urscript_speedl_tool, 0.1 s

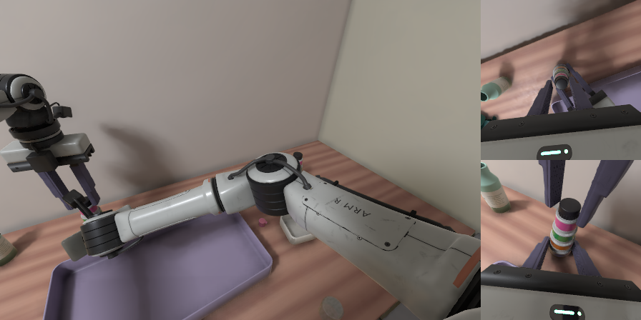R -378 462 344, -58 64 51, 66 0 75, 56. L -383 357 346, 0 100 0, 96 0 27, 41. Base. Camera 484, 0 56 83, 100 0 0

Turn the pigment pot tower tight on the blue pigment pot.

speedl(in_tool([0.000, 0.000, 0.000, 0.00, 0.00, 0.00]), a=5) # right
rq_move(163) # right
speedl(in_tool([0.000, 0.006, -0.007, 0.00, 0.01, -1.96]), a=5) # left
rq_move(173) # left
set_base([0.000, 0.000, 0.00])
